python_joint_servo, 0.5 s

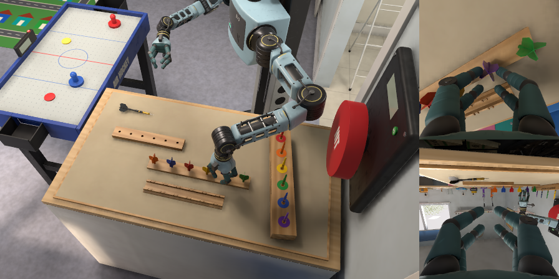R joints 7 45 -25 117 -76 39 30, 452 -51 121, 33 92 -19, -94 34 0, 15, tips 18 -16 131, 19 16 131, -19 16 131, -19 -16 131. L joints 85 103 -94 102 89 -81 -61, 337 545 65, 0 0 -100, -50 87 0, 20, tips 18 18 131, 19 -18 131, -19 -18 131, -19 18 131. Torso joints 643. Base. Camera 547 1124 1142, -16 -56 -81, -96 27 0
right.servo_j([0.128, 0.778, -0.436, 2.042, -1.330, 0.679, 0.519])
right.gripper.move(0.015)
right.move_thumb(0.018, -0.016, 0.131)
right.move_index(0.019, 0.016, 0.131)
right.move_middle(-0.019, 0.016, 0.131)
right.move_ring(-0.019, -0.016, 0.131)
left.servo_j([1.477, 1.796, -1.632, 1.777, 1.556, -1.418, -1.064])
left.gripper.move(0.020)
left.move_thumb(0.018, 0.018, 0.131)
left.move_index(0.019, -0.018, 0.131)
left.move_middle(-0.019, -0.018, 0.131)
left.move_ring(-0.019, 0.018, 0.131)
torso.move(0.643)
base.move(0.000, 0.000, 0.000)

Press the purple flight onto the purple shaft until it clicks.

right.move_middle(-0.019, 0.016, 0.132)
left.servo_j([1.450, 1.787, -1.663, 1.769, 1.550, -1.359, -1.063])
left.move_ring(-0.019, 0.017, 0.131)
